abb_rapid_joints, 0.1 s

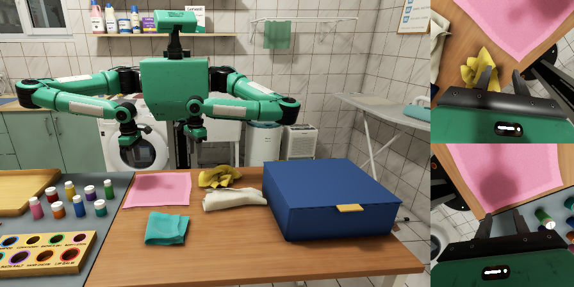R joints 91 48 -103 131 -98 77 6, 414 -166 913, 0 5 -100, 98 -22 -1, 44. L joints 76 35 -84 129 -100 93 35, 404 86 933, -1 -4 -100, -84 -54 3, 44. Torso joints 630. Base. Camera 1388 108 1391, -92 6 -39, 7 100 0
T_ROB_R: MoveAbsJ [90.8,48.3,-103.4,131.4,-98.0,77.3,6.2], vmax, fine, tool0;
T_ROB_R: g_MoveTo 44.4;
T_ROB_L: MoveAbsJ [76.1,35.2,-84.0,129.0,-100.2,93.0,35.2], vmax, fine, tool0;
T_ROB_L: g_MoveTo 44.3;
Set_torso [630.5];
Set_base [0.0,0.0,0.0];

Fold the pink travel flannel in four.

T_ROB_R: MoveAbsJ [90.1,49.1,-103.9,132.7,-98.8,76.7,3.4], vmax, fine, tool0;
T_ROB_L: MoveAbsJ [75.2,34.4,-85.2,129.2,-102.1,91.5,27.8], vmax, fine, tool0;
Set_base [0.2,0.2,0.0];
